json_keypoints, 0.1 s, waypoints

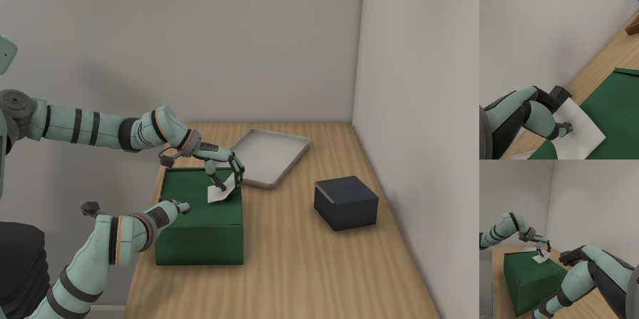R 529 -153 1033, -18 72 -68, 77 53 36, 81, tips 13 -11 103, 18 89 104, 3 90 105. L 641 97 982, 31 2 -95, -95 -6 -31, 16, tips 13 -25 104, 18 -53 105, 3 -53 105. Base. Camera 724 -1119 1627, -4 90 -43, 100 5 0
{"right": {"points": [549.8, -239.2, 1114.5, 489.8, -179.9, 1015.4, 567.3, -126.8, 1051.3], "thumb": [13.1, -10.5, 103.1], "index": [17.8, 89.2, 104.2], "middle": [2.9, 89.6, 105.0]}, "left": {"points": [604.0, 95.3, 1096.2, 623.8, 96.4, 976.5, 658.1, 98.5, 987.7], "thumb": [13.2, -24.6, 104.5], "index": [17.8, -53.2, 105.5], "middle": [3.2, -53.4, 105.2]}, "base": [0.0, 0.0, 0.000]}

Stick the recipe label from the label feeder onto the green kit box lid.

{"right": {"points": [549.2, -240.2, 1113.3, 490.2, -179.3, 1014.6, 568.2, -127.4, 1051.4], "thumb": [13.0, -11.7, 103.2], "index": [17.7, 89.0, 104.8], "middle": [2.8, 89.6, 105.4]}, "left": {"points": [609.8, 95.7, 1084.5, 628.6, 97.2, 964.6, 663.4, 99.2, 975.6], "thumb": [13.0, -24.3, 104.4], "index": [17.8, -52.7, 105.3], "middle": [4.2, -52.7, 105.1]}, "base": [-0.6, -0.6, 0.000]}
